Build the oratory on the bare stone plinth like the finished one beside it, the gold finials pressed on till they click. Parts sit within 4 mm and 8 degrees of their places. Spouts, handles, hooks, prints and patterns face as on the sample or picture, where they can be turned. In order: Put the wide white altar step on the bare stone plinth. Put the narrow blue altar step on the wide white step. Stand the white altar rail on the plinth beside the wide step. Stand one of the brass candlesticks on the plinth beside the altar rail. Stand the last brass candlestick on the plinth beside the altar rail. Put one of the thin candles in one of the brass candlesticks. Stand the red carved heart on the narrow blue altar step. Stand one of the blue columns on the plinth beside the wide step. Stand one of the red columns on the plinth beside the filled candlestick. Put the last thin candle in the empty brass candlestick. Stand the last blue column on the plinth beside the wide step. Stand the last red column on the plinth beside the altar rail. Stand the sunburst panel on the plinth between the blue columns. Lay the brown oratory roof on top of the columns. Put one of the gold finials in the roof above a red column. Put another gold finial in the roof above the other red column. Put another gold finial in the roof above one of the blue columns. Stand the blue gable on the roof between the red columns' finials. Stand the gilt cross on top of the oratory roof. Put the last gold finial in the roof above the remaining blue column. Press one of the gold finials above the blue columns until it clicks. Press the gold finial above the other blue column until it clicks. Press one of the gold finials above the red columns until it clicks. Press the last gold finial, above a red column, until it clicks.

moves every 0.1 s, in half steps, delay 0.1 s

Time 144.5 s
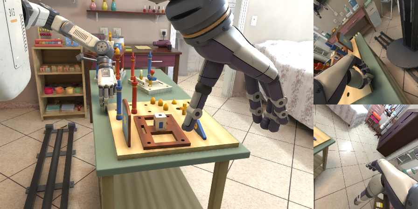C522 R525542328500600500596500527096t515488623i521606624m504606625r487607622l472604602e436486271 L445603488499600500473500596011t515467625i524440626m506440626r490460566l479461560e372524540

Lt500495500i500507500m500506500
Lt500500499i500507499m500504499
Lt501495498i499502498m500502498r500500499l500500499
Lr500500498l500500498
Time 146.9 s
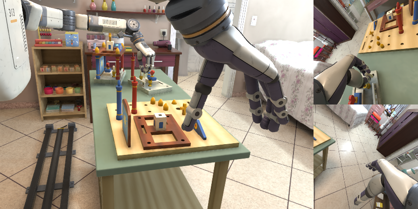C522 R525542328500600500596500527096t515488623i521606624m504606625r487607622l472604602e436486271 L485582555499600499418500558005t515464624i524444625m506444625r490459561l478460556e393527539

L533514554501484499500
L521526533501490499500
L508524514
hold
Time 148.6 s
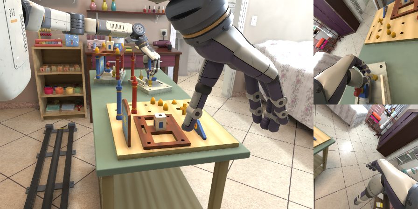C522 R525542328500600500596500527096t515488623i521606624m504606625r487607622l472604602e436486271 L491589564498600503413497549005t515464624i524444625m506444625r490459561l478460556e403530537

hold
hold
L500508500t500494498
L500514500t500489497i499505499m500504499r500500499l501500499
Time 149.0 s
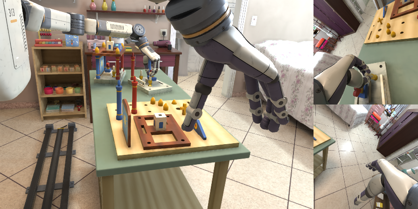C522 R525542328500600500596500527096t515488623i521606624m504606625r487607622l472604602e436486271 L491590564498600503413497549005t515464624i524444625m506444625r490459561l478460556e404530537

L500518500t501485495i499507498m500506497r500499498l500499498
L500520500m500507497r500500497
L500518500l500499498
L499514501r500499497l500499498
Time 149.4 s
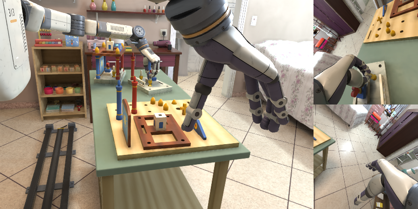C522 R525542328500600500596500527096t515488623i521606624m504606625r487607622l472604602e436486271 L491592564498600503413497549003t515462624i524445625m506444625r490459560l478459554e404531536

L499506501l500499498
L499498501
Lr499499499l500500499
hold
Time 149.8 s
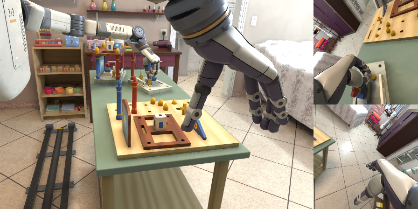C522 R525542328500600500596500527096t515488623i521606624m504606625r487607622l472604602e436486271 L491592564498600503413497549003t515462624i524445625m507444625r490458557l478458552e404531536

L500498500
hold
hold
hold
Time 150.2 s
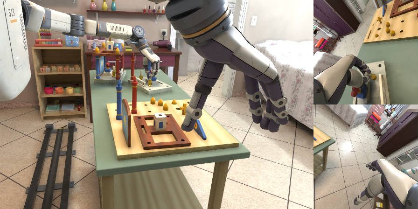C522 R525542328500600500596500527096t515488623i521606624m504606625r487607622l472604602e436486271 L491592564498600503413497549003t515462624i524445625m507444625r490457556l478458551e404531536

hold
L500498500
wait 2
Lt501493498i499503499m500504498
Lt500501500i500501500m500501500
L500498500t500502500i500498500m500498500
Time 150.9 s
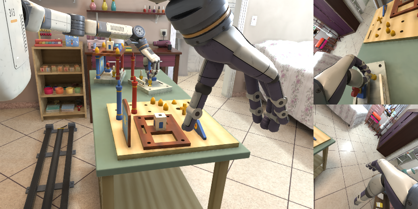C522 R525542328500600500596500527096t515488623i521606624m504606625r487607622l472604602e436486271 L491592564498600503413497549004t515463624i525445626m507444625r490457556l478458551e404531536

Lt500504500i500496500m500496500
L500498500t500510500i500487500m500489500r500501502l500500501
Lt500519500i500479499m500479499r500502504l501502505
Lt500515500i499483499m500484499r500501503l500501503
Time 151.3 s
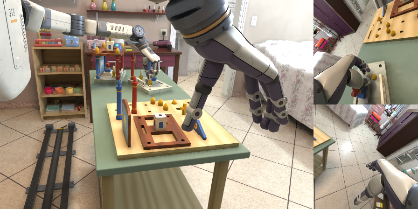C522 R525542328500600500596500527096t515488623i521606624m504606625r487607622l472604602e436486271 L491591564498600503413497549019t515470624i525436626m507436626r490458557l478458552e404531536

Li499491500m500491500r500501507l501502505
Ll501501504
hold
Lr500500502
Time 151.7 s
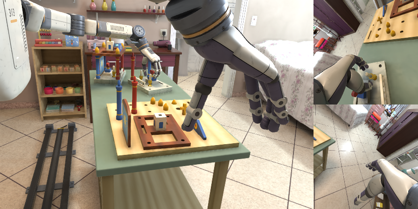C522 R525542328500600500596500527096t515488623i521606624m504606625r487607622l472604602e436486271 L491591564498600503413497549044t514482624i524423626m507423625r490459564l479461558e404531536

Ll500500501
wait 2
L501490499
L500476497e497480506
L496458484500502500500e480476508
L489448463500506500500e463478511
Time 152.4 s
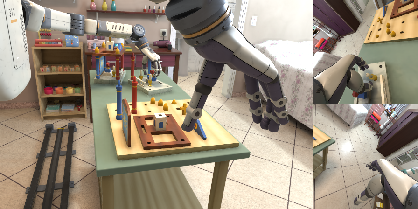C522 R525542329500600500596500527096t515488623i521606624m504606625r487607622l472604602e436486271 L491589564498600503413497549044t515483624i524423626m507423626r490459566l478461559e403530537

L481446435500510500500e446478513
L476450412500514500500e443478513
L474458398497516500500e446478510
L474464392497516500500
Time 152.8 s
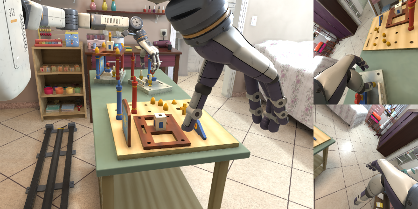C522 R525542328500600500596500527096t515488623i521606624m504606625r487607622l472604602e436486271 L488578550499600504417497555044t515483624i524423626m507423626r490459566l478461559e392524540

L472470391497516500500
L471470389497516500500
L471470389497516500500
L472470391497516500500
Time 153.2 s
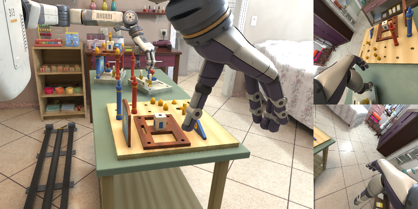C522 R525542328500600500596500527096t515488623i521606624m504606625r487607622l472604602e436486271 L482572528499600503423498564044t515483624i524423626m507423626r490459566l478461559e384522540

L472470391497518500500
L472472391497518500500
L472472391499516501500
L472472391499516501500
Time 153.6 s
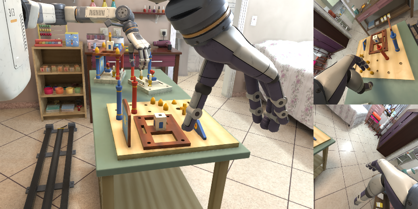C522 R525542328500600500596500527096t515488623i521606624m504606625r487607622l472604602e436486271 L477566509500600502431498572044t515483624i524423626m507423626r490459566l478461559e382521541

L471470389497516500500
L472472391497516500500e523490500
L474476389497516500500e534494498
L474480389499518501500e547498497
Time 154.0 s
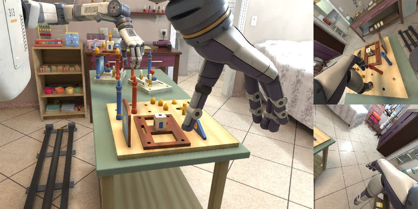C522 R525542328500600500596500527096t515488623i521606624m504606625r487607622l472604602e436486271 L471560484500600502440499580044t515483624i524423626m507423626r490459566l478461559e387520540

L474496398499516501500
L477516416497512500500
L485532445497508500500
L492540474
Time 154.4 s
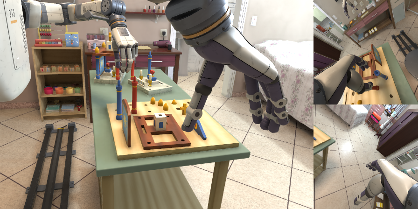C522 R525542328500600500596500527096t515488623i521606624m504606625r487607622l472604602e436487271 L466560465500600501448499585044t515483624i524423626m507423626r490459566l478461559e395521540

L497532491
hold
hold
hold
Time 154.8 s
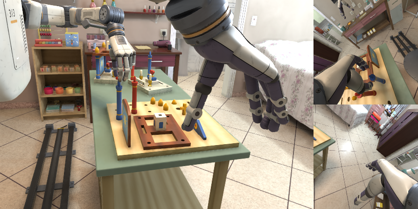C522 R525542329500600500596500527096t515488623i521606624m504606625r487607622l472604602e436487271 L465565463500600500449500586044t515483624i524423626m507423626r490459566l478461559e395523539

L501516501t500495500i500506500m500506500
L503532503
L500550503i500506500m500506500
L501554501t500496500i500506500m500506500
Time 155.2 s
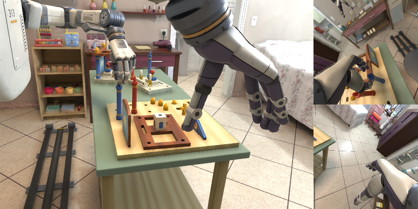C522 R525542328500600500596500527096t515488623i521606624m504606625r487607622l472604602e436487271 L466569463500600500449500586035t515479624i524429626m507428626r490459566l478461559e395524539

L500554500i500506500m500506500
L500546500t500496500i500506500m500506500
L500532500t500496500i500506500m500506500
L500518500t500496500i500506500m500506500
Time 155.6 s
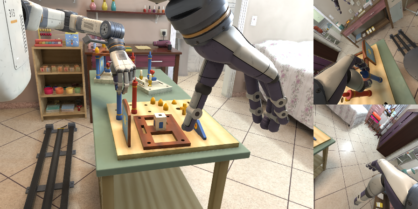C522 R525542328500600500596500527096t515488623i521606624m504606625r487607622l472604602e436487271 L466580463500600500449500586025t515475624i524436626m507435626r490459566l478461559e395527539

L500508500t500496500i500506500m500506500
Lt500496500i500506500m500506500
Lt500495500i500506500m500506500
Lt501500500i500507499m500506499
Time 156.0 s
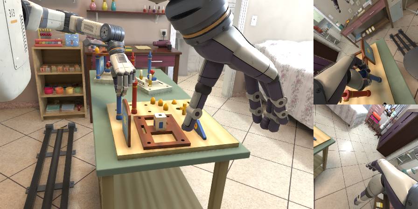C522 R525542328500600500596500527096t515488623i521606624m504606625r487607622l472604602e436487271 L466581463500600500449500586014t515471624i524442626m507442626r490459566l478461559e395528539

Lt500496499i499503499m499502499
L500498500t501494498m499501498r500500498l501500498
L501494499r500500497
L500488497m500501499l501500497
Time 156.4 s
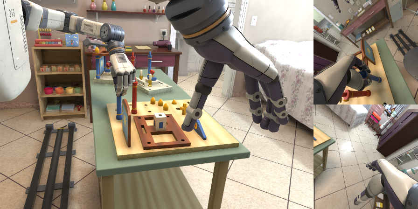C522 R525542328500600500596500527096t515488623i521606624m504606625r487607622l472604602e436487271 L466581463500600500449500586012t515471624i524443626m506444625r490459564l479461558e395528539

L500482497r500500497
L500482500
L500488500t500496499r500499498l500499499
hold
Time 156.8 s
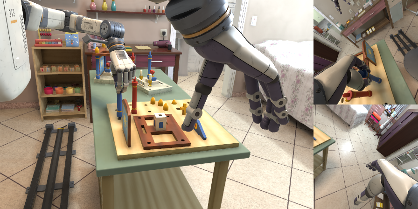C522 R525542328500600500596500527096t515488623i521606624m504606625r487607622l472604602e436487271 L466578463500600500449500586012t515470624i524443626m506443625r490459561l479461556e395527539

hold
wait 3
L500502500
hold
hold
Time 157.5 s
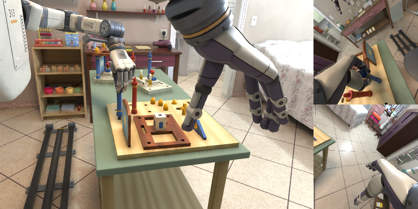C522 R525542328500600500596500527096t515488623i521606624m504606625r487607622l472604602e436487271 L466578463500600500449500586012t515470624i524443626m506443625r490459561l479460555e395527539

hold
L500486500
L500466500
L500440500
L500420500e503470503
